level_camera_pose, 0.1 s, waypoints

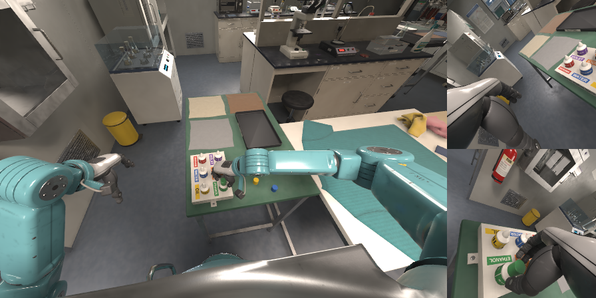R -1 535 284, 0 100 0, -81 0 58, 39, tips 15 19 125, 21 73 126, 4 73 126. L -298 406 217, 0 100 0, 14 0 -99, 96, tips 15 12 123, 21 -106 124, 4 -106 125. Base. Head -8 50. Camera 1426, 0 77 64, 100 0 0
R500634321500600500419500558039t500500500i500500500m500500500 L426601304500600500514500401096t500500500i500500500m500500500 B500500500 E500500

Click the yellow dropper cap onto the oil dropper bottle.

R500634321500600500418500558045t500498500i500503500m500504500 E499500
